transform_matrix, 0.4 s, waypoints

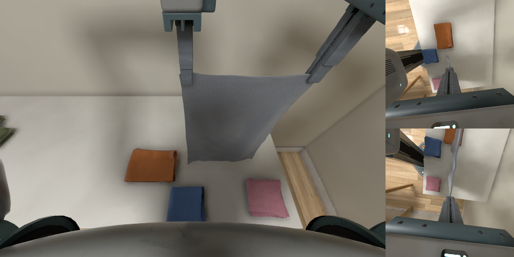R 404 -260 1290, 1 1 -100, 100 0 1, 3. L 404 11 1283, 1 0 -100, 100 0 1, 3. Base. Head 0 55. Camera 127 -2 1489, 57 0 -82, 0 -100 0
right matrix: 0.000 1.000 0.007 0.404 1.000 -0.001 0.007 -0.260 0.007 0.007 -1.000 1.290; gripper: 0.003
left matrix: 0.000 1.000 0.010 0.404 1.000 0.000 -0.001 0.011 -0.001 0.010 -1.000 1.283; gripper: 0.003
base: 0.000 0.000 0.000
head: 0.000 0.961

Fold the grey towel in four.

right matrix: 0.005 1.000 0.002 0.358 1.000 -0.005 0.007 -0.260 0.007 0.002 -1.000 1.284; gripper: 0.000
left matrix: 0.005 1.000 0.002 0.358 1.000 -0.005 -0.002 0.011 -0.002 0.002 -1.000 1.277; gripper: 0.000
head: 0.000 0.959
